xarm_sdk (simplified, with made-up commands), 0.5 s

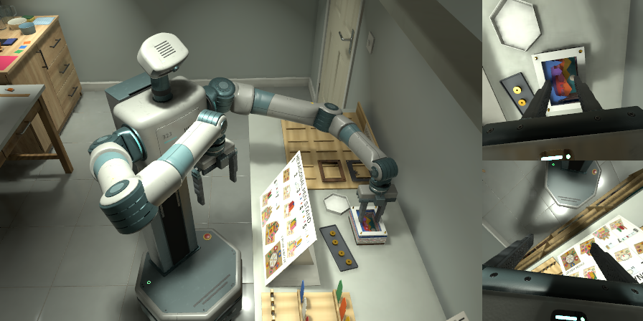R 359 -45 337, 0 0 -100, 0 100 0, 128. L 694 407 72, 0 0 -100, 70 71 0, 51. Base. Camera 1036 -586 1227, -54 52 -67, 71 71 -3
right.set_servo_cartesian([359.1, -44.6, 336.5, -179.9, -0.1, 180.0])
right.set_gripper_position(850)
left.set_servo_cartesian([694.1, 407.3, 71.8, -180.0, -0.1, 135.5])
left.set_gripper_position(340)
base.move(0.0, 0.0, 0.0)

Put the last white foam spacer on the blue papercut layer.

right.set_servo_cartesian([359.0, -44.7, 336.5, -180.0, -0.1, 180.0])
left.set_servo_cartesian([694.1, 407.9, 62.9, -179.9, -0.1, 135.5])
left.set_gripper_position(360)
